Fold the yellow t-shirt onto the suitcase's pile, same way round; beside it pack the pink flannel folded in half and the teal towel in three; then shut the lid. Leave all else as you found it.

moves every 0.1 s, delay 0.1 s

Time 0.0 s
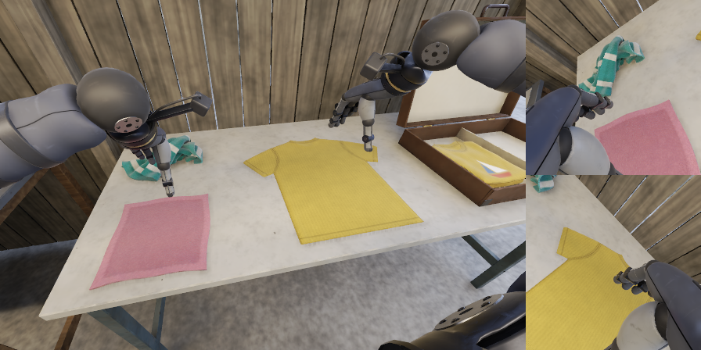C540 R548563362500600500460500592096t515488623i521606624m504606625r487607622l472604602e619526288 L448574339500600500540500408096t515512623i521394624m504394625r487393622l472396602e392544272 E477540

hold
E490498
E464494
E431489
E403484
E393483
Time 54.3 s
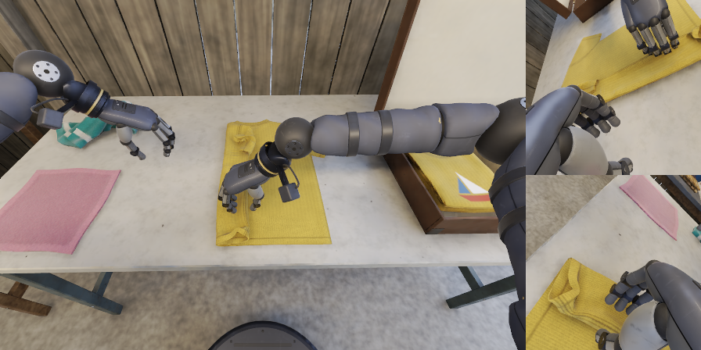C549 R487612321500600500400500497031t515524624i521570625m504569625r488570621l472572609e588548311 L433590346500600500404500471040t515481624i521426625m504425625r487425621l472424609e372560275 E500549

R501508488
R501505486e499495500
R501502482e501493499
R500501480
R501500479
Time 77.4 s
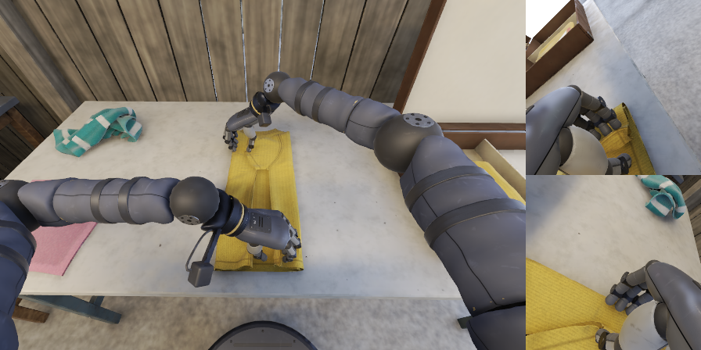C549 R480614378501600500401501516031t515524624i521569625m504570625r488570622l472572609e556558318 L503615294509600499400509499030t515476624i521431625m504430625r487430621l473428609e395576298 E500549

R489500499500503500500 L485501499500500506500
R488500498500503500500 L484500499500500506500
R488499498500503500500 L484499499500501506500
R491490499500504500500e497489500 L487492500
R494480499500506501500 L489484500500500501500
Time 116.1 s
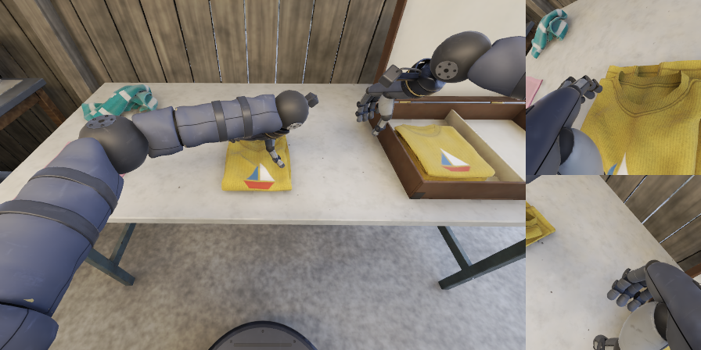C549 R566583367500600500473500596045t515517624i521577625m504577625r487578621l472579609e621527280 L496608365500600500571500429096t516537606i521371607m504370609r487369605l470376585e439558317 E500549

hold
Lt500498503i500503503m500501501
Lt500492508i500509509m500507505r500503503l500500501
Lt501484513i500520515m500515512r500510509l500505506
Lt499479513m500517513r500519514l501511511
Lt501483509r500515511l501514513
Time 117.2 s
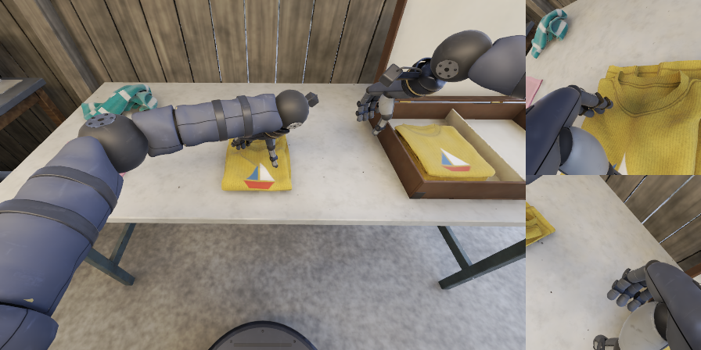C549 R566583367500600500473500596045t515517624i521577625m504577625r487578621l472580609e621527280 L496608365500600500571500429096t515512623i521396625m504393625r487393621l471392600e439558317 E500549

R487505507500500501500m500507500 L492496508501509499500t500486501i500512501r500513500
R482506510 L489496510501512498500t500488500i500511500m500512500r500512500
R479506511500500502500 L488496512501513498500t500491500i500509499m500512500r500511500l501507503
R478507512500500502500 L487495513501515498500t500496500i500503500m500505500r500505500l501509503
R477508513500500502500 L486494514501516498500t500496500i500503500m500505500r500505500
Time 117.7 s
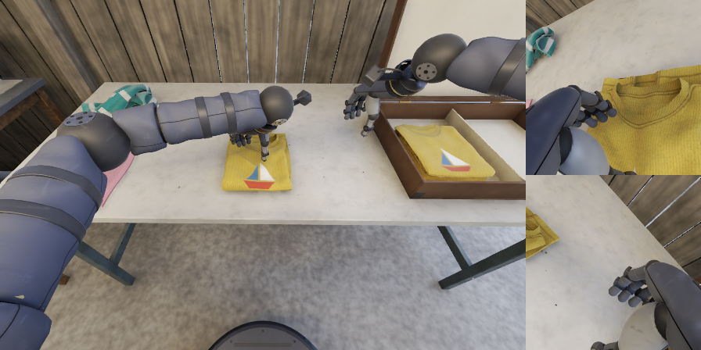C549 R557586372497600500473500596060t515509624i521584625m504584625r487584621l472586609e615526287 L492607370503600501555499417066t515493625i521412625m504412625r488412622l472407607e429557316 E500549

R475508514500500502500 L485494515502517498500t500496500i500502500m500501500
R474508515500500503500e481500519 L484494515502518498500t501483499i500509500m500505500
R473509515501500503500e480501519 L484494516501518497500t500498500i500501500m500501500
R473509515501501503500e479502519 L484494516501518497500t500503500i500500499
R473509515 L484494516501518497500i500498500
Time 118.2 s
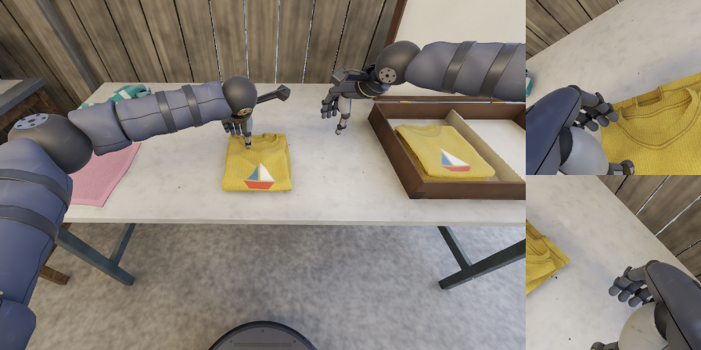C549 R543591380493600500473498596060t515509624i521584625m504584625r487584621l472586609e604527298 L483603379507600501525500403053t516484624i521417626m504416625r488415622l473413609e415556312 E500549

R473508515500500502500 L484494516501518498500
R474509514500500503500 L485494515501517498500
R476508514500500503500 L486495514502516498500t500501500
R478507512500500502500 L487494514502515498500
R479506511501500502500 L487495513502514498500
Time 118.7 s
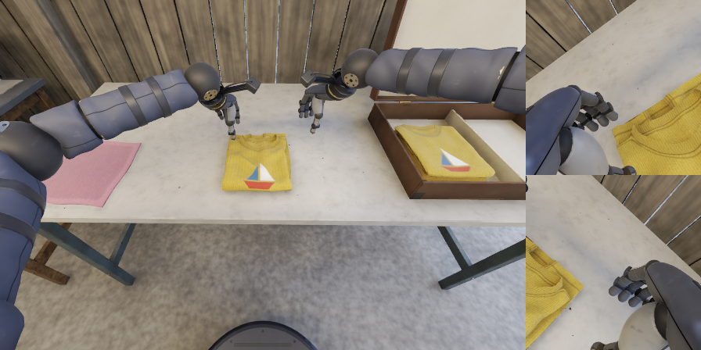C549 R528596388488599499474498596060t515509624i521584625m504584625r487584621l472586609e593531306 L475600388512599501490502401060t515490625i521416626m504415625r488415622l473413609e406557308 E500549

R482506510501500502500e484504509 L489495511501513498500
R485506509e484503508 L491497509501510498500
R491503505 L495498505501506499500
Le499496500
hold
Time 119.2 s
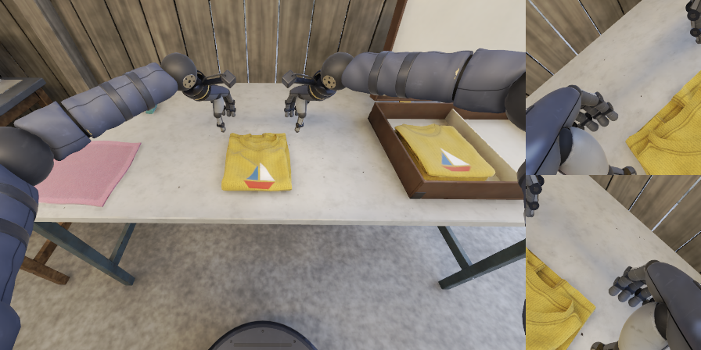C549 R521598392486599500474497596060t515509624i521584625m504584625r487584621l472586609e587533310 L471598391514599500475504403060t515490625i521416626m504415625r488415622l473413609e405557307 E500549

L501499500
hold
hold
R495503502 L503504501499500500500
R491506503499500501500 L506507502
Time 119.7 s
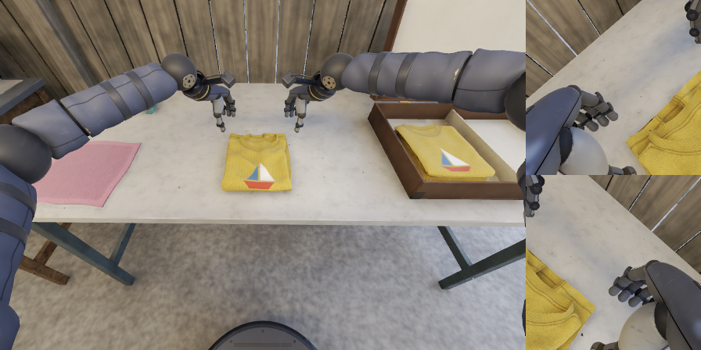C549 R521598392486599500474497596060t515509624i521584625m504584625r487584621l472586609e586533310 L471599392514599500475504403060t515490625i521416626m504415625r488415622l473413609e405557308 E500549

R488509504 L507510503499500500500
R488510505499500500500 L506512503498500500500
R487512504498500500500 L507513503
R488513504 L507514503499500500500
R490514504499500500500 L505515503499500500500
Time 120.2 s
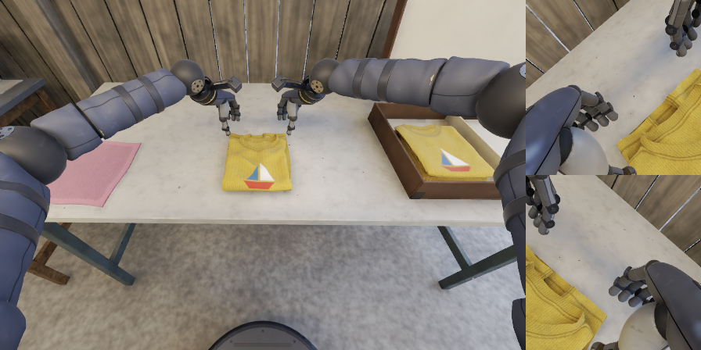C549 R514604394486599497474499596060t515509624i521584625m504584625r487584621l472586609e579538313 L475605393514599497475501403060t515490625i521416626m504415625r488415622l473413609e410560310 E500549

R492515503499500500500 L504515502498500500500
R494516502499500500500 L503515501
R497516501499500500500 L502515501499500500500
R498515500 L501514500
R499514500e496506502 L500513500
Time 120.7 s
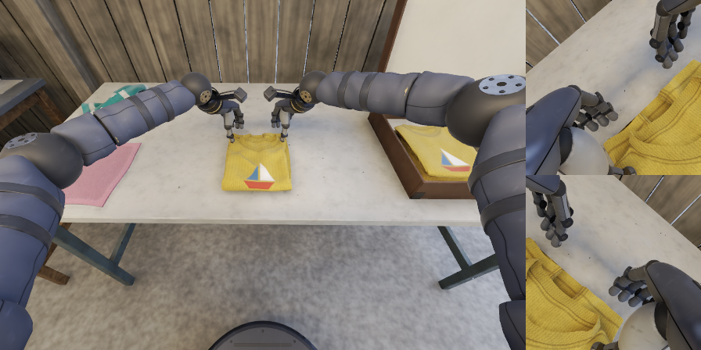C549 R511612395486599495474501596060t515509624i521584625m504584625r487584621l472586609e575543315 L476613394514599495475498403060t515490625i521416626m504415625r488415622l473413609e412564310 E500549

R501513500e496503502 L499512500
R501511500 L499510500
R500507500 L500506500
Rt500501500
R500505500
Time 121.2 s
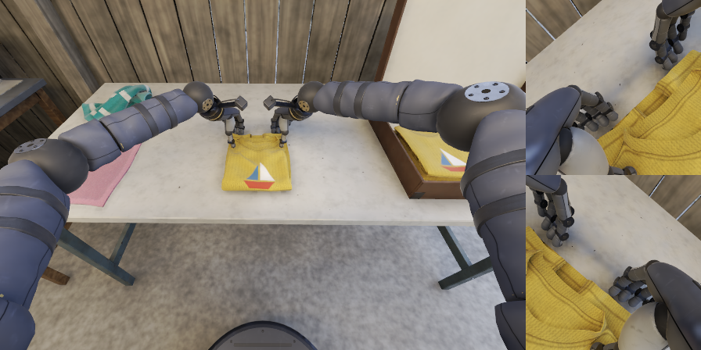C549 R511617395485599495474501596060t515509624i521584625m504584625r487584621l472586609e574545316 L476617394514599495475499403060t515490624i521416626m504415625r488415622l473413609e413566311 E500549

hold
R500504500499499499500 Lt499500500
R500504501498499498500 L500504500499500501500
R500504501498500498500 L500504500497501502500t499501500
R500504501497500498500 L500504501496501502500
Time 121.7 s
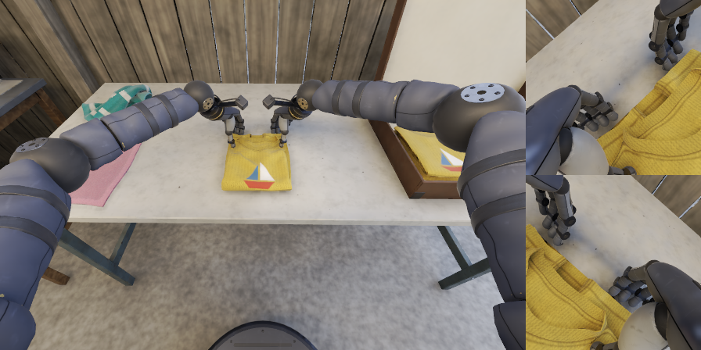C549 R511617395488599492473504596060t515509624i521584625m504584625r487584621l472586609e573545316 L476617394513599492474496403060t515490624i521416626m504415625r488415622l473413609e414565311 E500549

R500504501497500498500 L500503501497500502500
R500504500
L500503500m499500500
hold
hold
R500504499t499503500i500497500m500498500r500497500l500498500 L499503499t500498500i500502500m500503501r500503500l500503500
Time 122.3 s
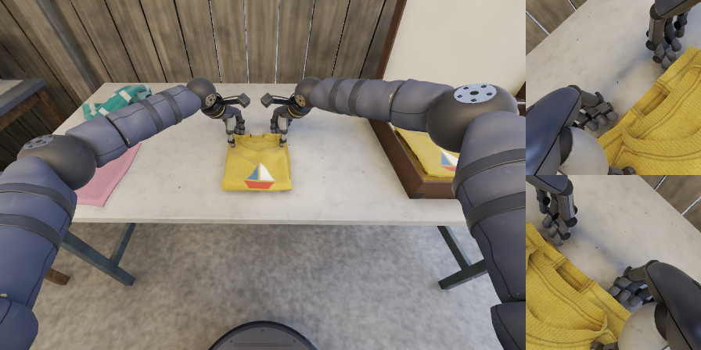C549 R511617395489599490473506596060t515509624i521584625m504584625r487584621l472586609e571546317 L477617394511599490474493404060t515490624i521416626m504415625r488415622l473413609e416565312 E500549

R501504498t500506500i500495500m500495500r500495500l500496500 L499503498t500496500i500504500m500505500r500505500l500505500
R501504497i500495500r500495500 L498503498t500495500r500505500l500505500
R501503496i500495500r500495500l500496500 L498503498t500496500i500505500m500505500r500505500l500505500
R501503497t500505500i500495500m500496500r500495500l500496500 L499503498t500496500i500505500m500505500r500505500l500505500
R501503498t500504500i500495500m500496500r500495500 L499503497t500496500i500505500m500505500r500505500l500505500
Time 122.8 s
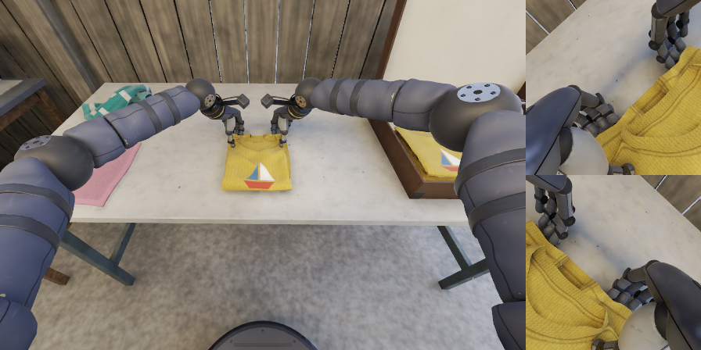C549 R511617394489599490473507596050t515514624i521578625m504580625r487578621l472581610e573545316 L476617393511599490474493404050t515486624i521421626m504421625r488421622l473420609e415565312 E500549

R501503497t500504500i500495500m500496500r500495500l500496500 L499503497t500496500i500506500m500505500r500505500l500505500
R501503497t500504500i500496500m500496500r500495500l500496500 L499503498t500496500i500506500m500505500r500505500l500505500
R501503497t500504500i500496500m500496500r500495500l500496500 L499503498t500496500i500506500m500505500r500505500l500505500
R501503497t500504500i500496500m500496500r500495500l500496500 L499503497t500496500i500506500m500505500r500505500l500505500
Rt500504500i500496500m500496500r500495500l500496500 L499503497t500496500i500506500m500505500r500505500l500505500
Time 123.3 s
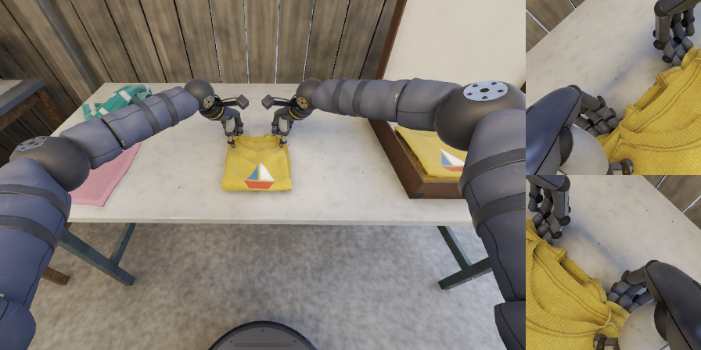C549 R512617393489599490473507596038t515519624i521571625m504574625r487570622l472575610e574544316 L476617392511599490474493404037t515481624i521430626m504429625r488429622l473428609e413565311 E500549

R501503498t500503500i500496500m500496500r500495500l500496500 L499503497500500501500t500496500i500507500m500505500r500505500l500505500
R501504497t500504500i500496500m500496500r500495500l500495500 L499503498t500496500i500507499m500505500r500505500l500505500
R501504497i500495500m500496500r500495500l501495500 L499503498t500496500i500507499m500505500r500505500l500505500
R501503497t500503500i500495500m500496500r500495500l501494500 L499503497t500496500i500506500m500505500r500505500l500505500
R501504497t500503500i500495500m500496500r500495500l500494500 L499504497t500496500m500505500r500505500l500505500
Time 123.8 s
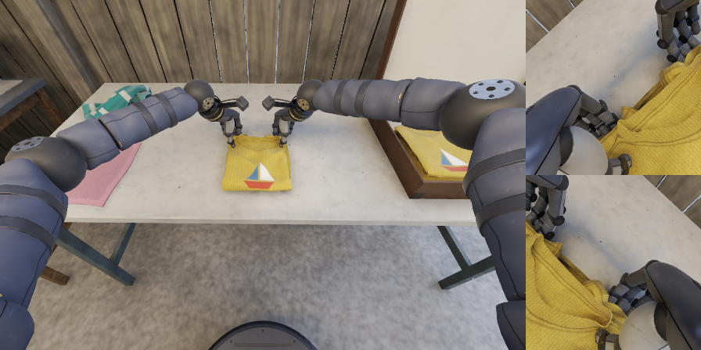C549 R512617391489599490473507596027t515524624i521565625m504568625r487563622l472568610e575543316 L475617390510599490474493404023t516475624i521439625m504436625r488437622l473435609e412565311 E500549

R501504497t500503500i500495500m500496500r500495500l500494500 L499504498t499496500i500505500m500505500r500505500l500505500
R501503497i500495500m500496500r500495500l500494500 L499503497t499496501i500507500m500505500r500505500l500505500
R501504497t500502501i500494500m500496500r500495500l500494500 L499504497t499496501m500506500r500505500l500505500
R501504497t500502501i500494500m500496501r500495500l500494500 L498504497t500495500i500507499m500506499r500505500l500505500
R501504497t499503500i500493499m500496500r500495500l500494500 L498504497t500493500i500508498m500506500r500506500l500505500
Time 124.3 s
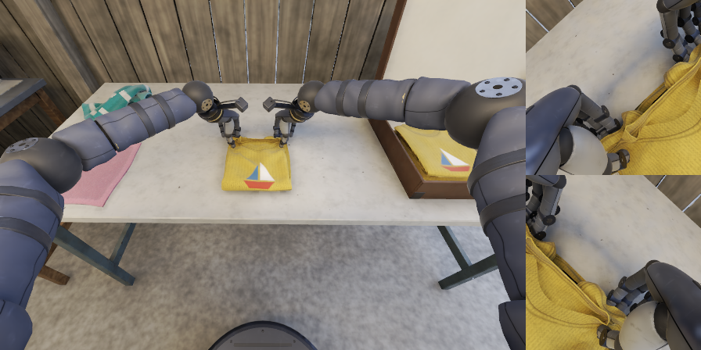C549 R512617390489599490473507596016t516529624i521558626m504562625r487554622l472558610e576543315 L475617389511599490474493404010t515469625i521446626m504444626r488445622l472444609e410565310 E500549

R501504497t499504500i500492499m500495500r500494500l500494500 Lt500493499m500506499r500506500l500505500
Rt499505500i500492499m500494499r500494500l500494500 Lt500497499i500503499m500506499r500506500l500505500
Rm500495500l500495499 L499505499m500508499l500504500
Ri499497499m500494500 Lt499496499i499504499m500505499
Rt500502500m500494500 Lt501480494i498512495m501505496
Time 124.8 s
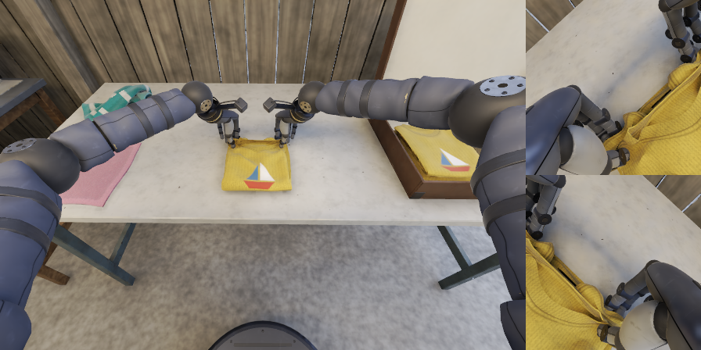C549 R512616389489599490473507596010t515530625i522555627m504556626r487547622l472549609e577542315 L475617388511599490474493404007t516469625i522447626m503448627r488452622l472451609e410565310 E500549

Rm500493499 Lt503465486i497520491m501508494
Rm500492498 Lt505455477i497526487m501512492
Rt499506499i500495499m500497499 Lt505457477
Rt501523493i499486495m500494496 L499504500
Rt503537484i498478491m501490494 Lt505458477m504513494
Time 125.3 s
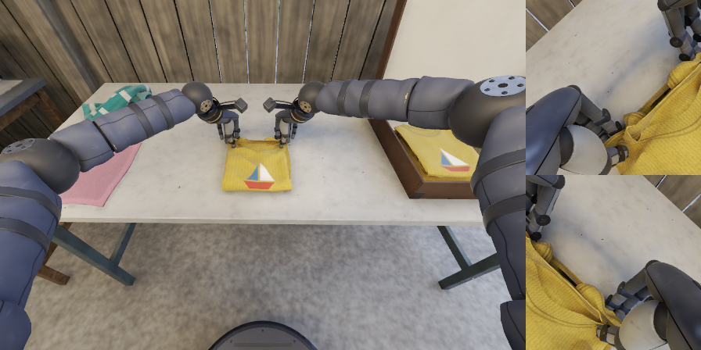C549 R512616389489599490473507596007t516531625i521554627m504553626r487547622l472549609e577542315 L475617388511599490474493404003t516465624i522447626m501448625r488452622l472451609e410565310 E500549

Rt505545476i497474487m501486492 Lt505458477i496527486
R501505500t505544477 Li496528486
Lt505457477m502514493
hold
Ri496474487 Lm502515492
